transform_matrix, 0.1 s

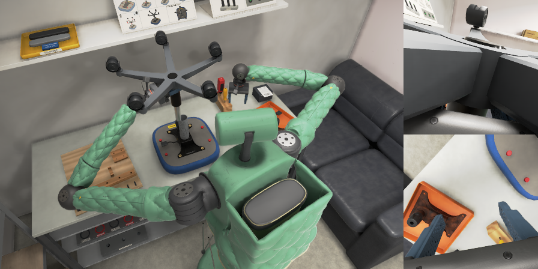R 574 -376 1148, 0 0 -100, 61 79 1, 82. L 563 5 1439, -4 -100 7, -100 4 -1, 49. Base. Camera -407 455 2251, 58 -34 -74, -53 -85 -3
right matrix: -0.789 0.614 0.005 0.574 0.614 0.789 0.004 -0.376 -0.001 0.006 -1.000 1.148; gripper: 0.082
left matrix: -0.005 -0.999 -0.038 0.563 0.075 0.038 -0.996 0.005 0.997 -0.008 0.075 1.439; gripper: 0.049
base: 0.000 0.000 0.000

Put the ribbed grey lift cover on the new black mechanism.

right matrix: -0.738 0.674 0.004 0.552 0.674 0.738 0.004 -0.424 0.000 0.006 -1.000 1.141
left matrix: 0.002 -0.999 -0.043 0.569 0.064 0.043 -0.997 -0.027 0.998 -0.001 0.064 1.398; gripper: 0.040
